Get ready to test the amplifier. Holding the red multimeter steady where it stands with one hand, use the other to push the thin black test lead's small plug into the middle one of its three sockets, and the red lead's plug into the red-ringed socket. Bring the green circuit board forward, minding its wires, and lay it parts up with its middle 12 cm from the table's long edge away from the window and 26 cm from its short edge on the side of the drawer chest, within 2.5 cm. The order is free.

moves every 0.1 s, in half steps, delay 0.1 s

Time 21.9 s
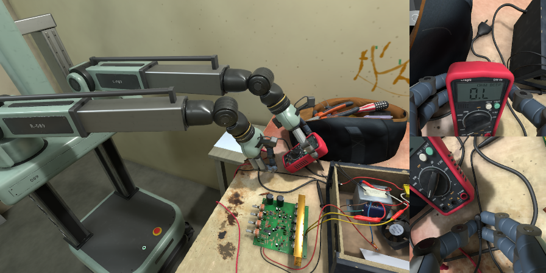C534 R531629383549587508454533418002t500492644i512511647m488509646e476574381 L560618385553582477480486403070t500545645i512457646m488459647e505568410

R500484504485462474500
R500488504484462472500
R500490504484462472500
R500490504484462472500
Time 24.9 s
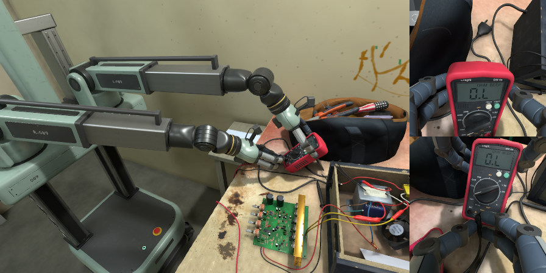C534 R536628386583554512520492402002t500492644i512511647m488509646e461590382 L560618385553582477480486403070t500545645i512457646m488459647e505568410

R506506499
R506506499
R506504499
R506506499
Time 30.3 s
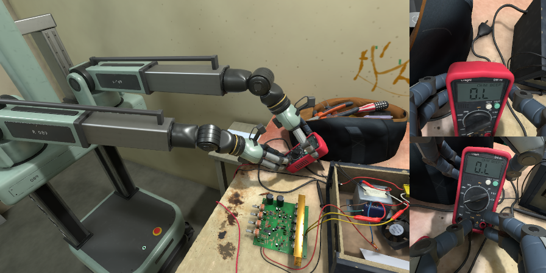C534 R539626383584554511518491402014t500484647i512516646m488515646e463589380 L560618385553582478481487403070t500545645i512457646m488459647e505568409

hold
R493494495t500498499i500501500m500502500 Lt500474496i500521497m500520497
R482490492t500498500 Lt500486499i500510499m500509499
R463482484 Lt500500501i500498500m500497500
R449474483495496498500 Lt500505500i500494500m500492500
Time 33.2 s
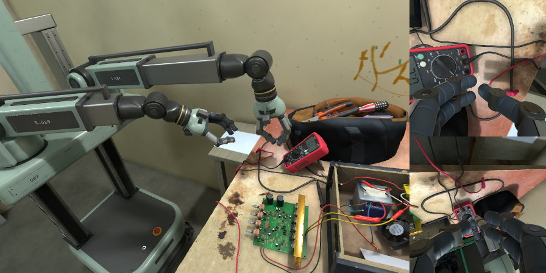C534 R503608399581559506514472595018t500482646i512516646m488517646e429571395 L537617395516598492410518539004t500511644i512490645m488489645e504558410

R495496503488492500500 L475526509515584514500
L477526508513578515500
L479524507510568513500t500501500
L482520505509556511500
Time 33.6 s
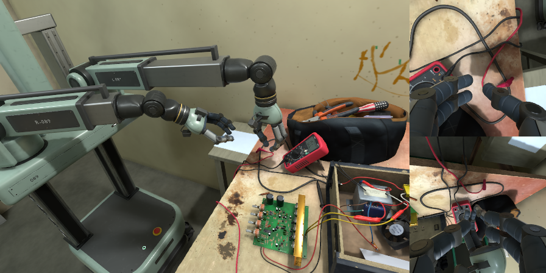C534 R502608399581559506509479597018t500482646i512516646m488517646e427570396 L533622397505600497437506577012t500515646i512486646m488486646e506561410

L488514502507540508500
L490508503505526504500
L495502503504514502500
L498500501
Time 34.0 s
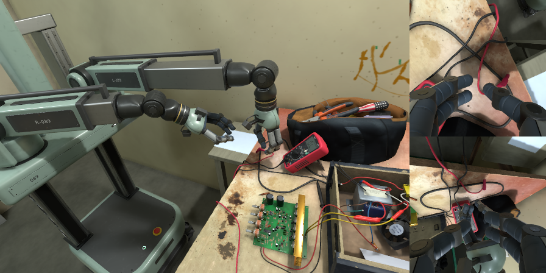C534 R502608399581559506509479597018t500482646i512516646m488517646e427570396 L530625398500600500456501590013t500516646i512486646m488486646e507564408

hold
hold
hold
L498504501
L498512501500502500500
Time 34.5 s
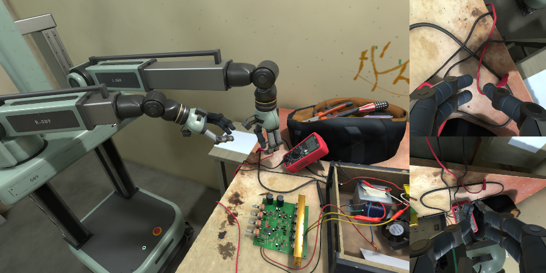C534 R502608399581559506509479597018t500482646i512516646m488517646e427570396 L530625398500600500457500590013t500516646i512486646m488486646e508564408

L499524498
L499532498500504500500
L499538498
L499538498
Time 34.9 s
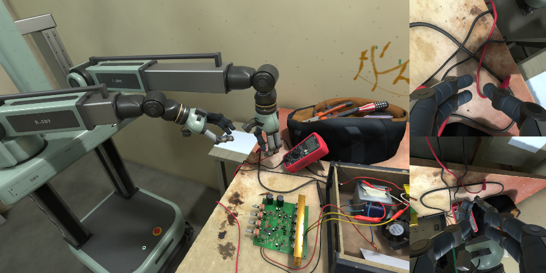C534 R502608399581559506509479597018t500482646i512516646m488517646e427570396 L530628398500600500458500591013t500516646i512486646m488486646e508567408

L499532498
L500524500
L500514500
hold
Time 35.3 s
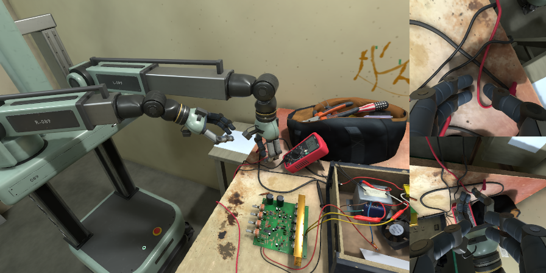C534 R502608399581559506509479597018t500482646i512516646m488517646e427570396 L530634397500600500459500591013t500516646i512486646m488486646e508572408

hold
hold
Lt500495500i500505500m500505500
hold
Lt500495500i500505500
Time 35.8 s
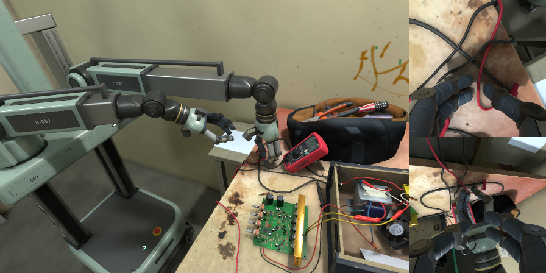C534 R502608399581559506509479597018t500482646i512516646m488517646e427570396 L530635398500600500459500591010t500514646i512487647m488487647e508572408

Lt500495500i500505500m500505500
Lt500495500i500505500m500505500
Lt500495500i500505500m500505500
Lt500494500i500506500m500505500
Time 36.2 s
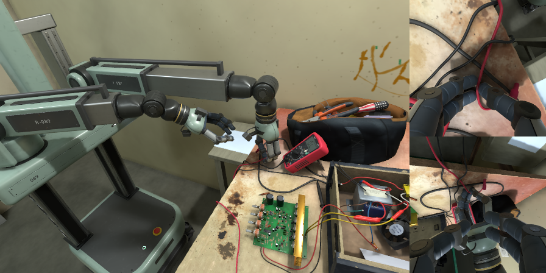C534 R502608399581559506509479597018t500482646i512516646m488517646e427570396 L530635398500600500459500591000t500509646i512492647m488492647e508572408

Lt500493499i500506499m500506499
Lt500495499i500507499m500507499
Lt500492496i500507497m500506497
Lt500482490i500514493m500513493
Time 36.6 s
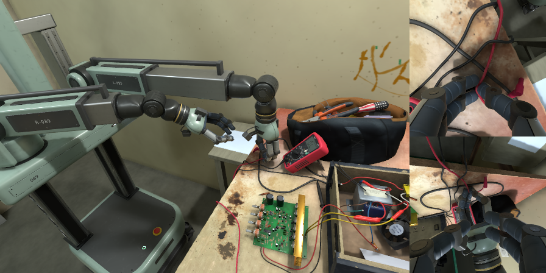C534 R502608399581559506509479597018t500482646i512516646m488517646e427570396 L530635398500600500459500591000t500508647i512494648m488494648e508572408

Lt500473484i500521489m500520489
Lt500472483i500522488m500521489
hold
Lt500478486
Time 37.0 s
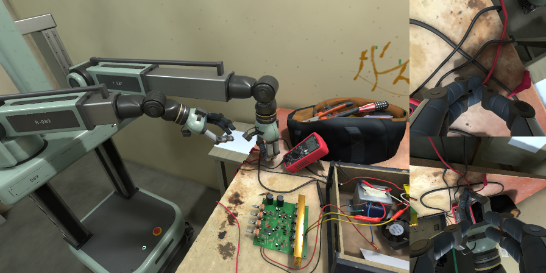C534 R502608399581559506509479597018t500482646i512516646m488517646e427570396 L530635398500600500459500591000t500502644i512498646m488499645e508573408

Lt500478486i500518490
hold
hold
hold
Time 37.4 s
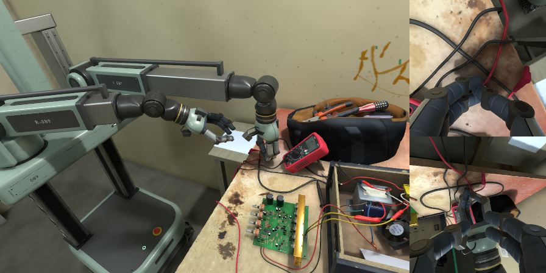C534 R502608399581559506509479597018t500482646i512516646m488517646e427570396 L530635398500600500459500591000t500501644i512499646m488500645e508573408

hold
L498492501497498499500
L498486501497496499500
L495472503493492499500
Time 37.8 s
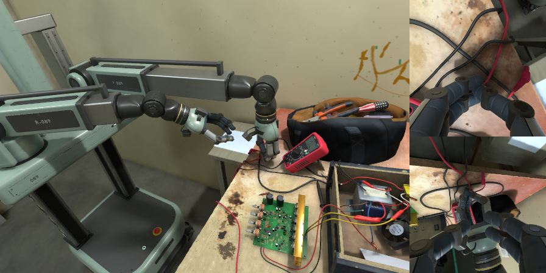C534 R502608399581559506509479597018t500482646i512516646m488517646e427570396 L530635398500600500459500591000t500501644i512499646m488500645e508572408

L493458504490486499500
L490444506486480499500
L488434507484476500500
L486428508481474499500
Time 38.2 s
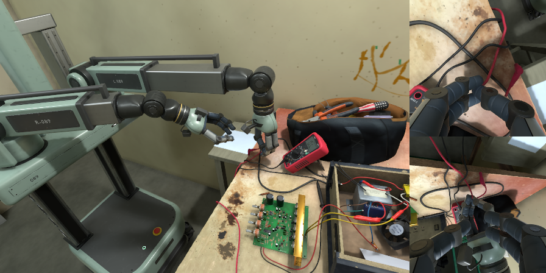C534 R502608399581559506509479597018t500482646i512516646m488517646e427570396 L529628398501600494451506587000t500501644i512499646m488500645e506568411

L487426510481472499500
L487432510482474501500
L489440509485476502500
L491456505488482502500
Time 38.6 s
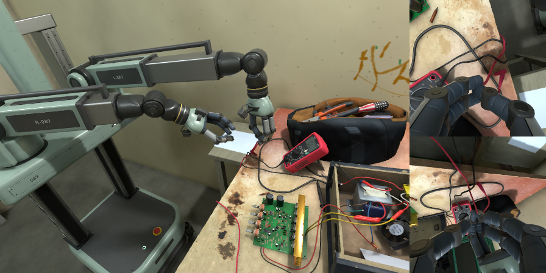C534 R502608399581559506509479597018t500482646i512516646m488517646e427570396 L527617399503599484439514578000t500501644i512499646m488500645e503559418

L494470506491488500500
L497484502
hold
L499496498500498500500
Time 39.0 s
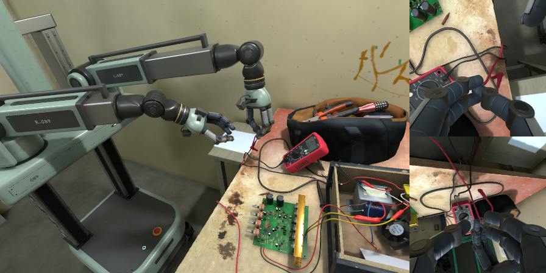C534 R502608399581559506509479597018t500482646i512516646m488517646e427570396 L526612400503598479434518573000t500501644i512499646m488500645e501554422

hold
hold
hold
hold
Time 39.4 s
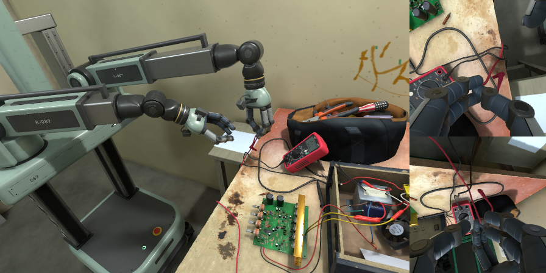C534 R502608399581559506509479597018t500482646i512516646m488517646e427570396 L526612400504598479433518572000t500501644i512499646m488500645e501554422

hold
hold
hold
hold
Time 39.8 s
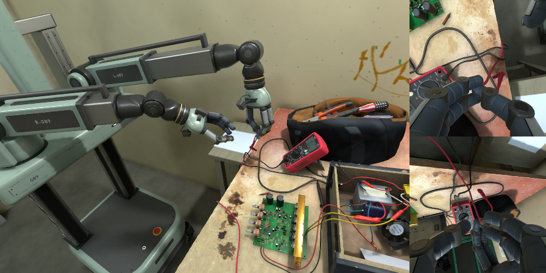C534 R502608399581559506509479597018t500482646i512516646m488517646e427570396 L526612400504598479433518572000t500501644i512499646m488500645e501554422

hold
hold
hold
hold
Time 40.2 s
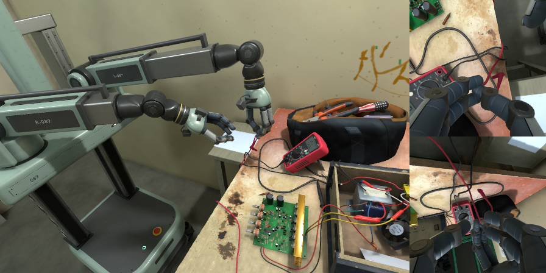C534 R502608399581559506509479597018t500482646i512516646m488517646e427570396 L526612400504598479433518572000t500501644i512499646m488500645e501554422

R503502501496498500500
R507508505489496501500
R518518511476490502500
R528528516464486505500
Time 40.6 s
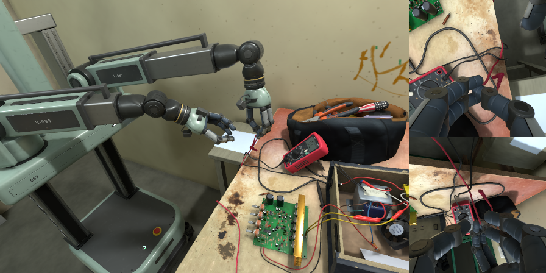C534 R502608400580559505507482598018t500482646i512516646m488517646e428570397 L526612400504598479433518572000t500501644i512499646m488500645e501554422

R540542521448480509500
R550552527438478512500
R555558528433474515500
R559558526435474516500
